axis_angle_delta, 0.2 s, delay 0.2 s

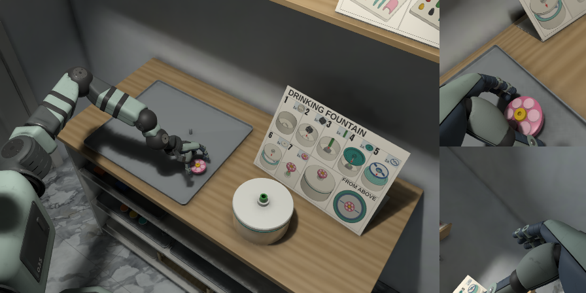R 445 -334 341, 54 83 16, 83 -55 4, 81, tips 13 -10 103, 18 89 104, 3 90 105, -11 90 102. L 501 409 34, 24 -23 -94, -70 -72 0, 70, tips 12 2 104, 20 -80 105, 5 -80 105, -8 -34 55. Camera 503 -506 1193, 5 65 -76, 100 -8 0

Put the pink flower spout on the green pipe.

right position: 0.0 0.0 0.0
left position: -0.1 0.1 -0.2; gripper: 5.9; thumb: 0.0 -0.6 0.0; index: 0.0 0.6 0.0; middle: 0.0 0.6 0.0; ring: 0.0 0.0 0.0
